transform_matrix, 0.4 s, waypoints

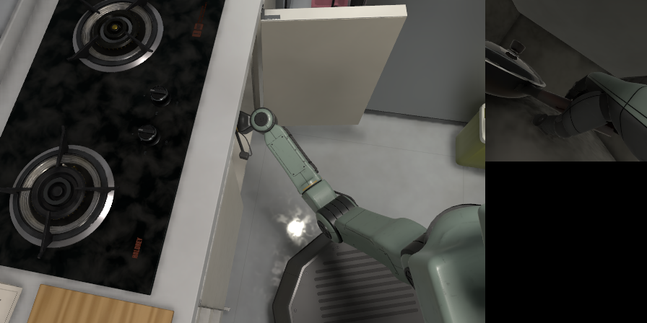R 595 477 476, 12 68 -73, 23 69 68, 61, tips 65 23 144, 27 103 150, 5 104 150, -16 104 146. Base. Camera 38 299 1615, 36 1 -93, -14 -99 -6
matrix: -0.967 0.228 0.115 0.595 0.244 0.693 0.679 0.477 0.075 0.685 -0.725 0.476; gripper: 0.061; thumb: 0.065 0.023 0.144; index: 0.027 0.103 0.150; middle: 0.005 0.104 0.150; ring: -0.016 0.104 0.146
base: 0.000 0.000 0.000

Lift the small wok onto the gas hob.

matrix: -0.962 0.252 0.102 0.612 0.255 0.707 0.660 0.495 0.094 0.661 -0.744 0.455; gripper: 0.062; middle: 0.005 0.103 0.150
